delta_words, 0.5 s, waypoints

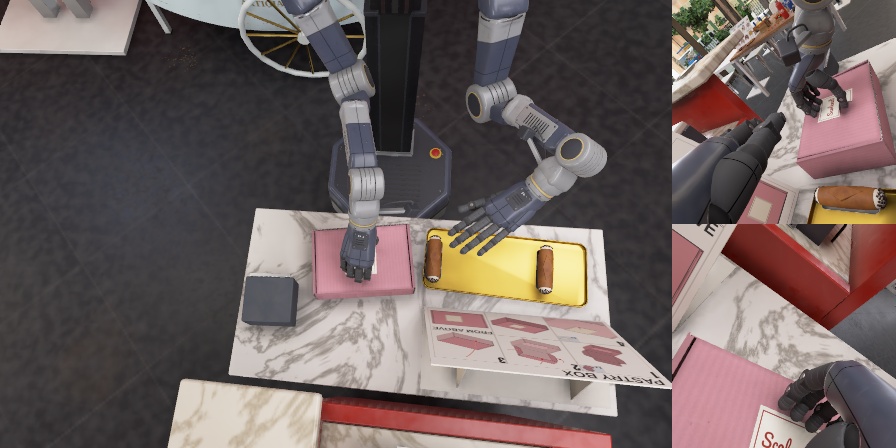R -30 1110 299, 2 100 6, -20 6 -98, 59, tips 15 12 124, 21 87 126, 5 85 125, -13 81 121, -28 83 109. L 233 1005 346, -17 98 -10, 85 20 49, 30, tips 56 -104 74, 27 -144 97, 5 -153 102, -18 -145 98, -40 -123 85. Base. Camera 1195, -9 94 33, 100 10 0

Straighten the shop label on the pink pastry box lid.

R left 6 down 7 away 9 tipaway 1 close 10t500506500i500497500m499497500r500498500l500499500 L right 0 close 1t500500500i501499499m499500500 B500500500
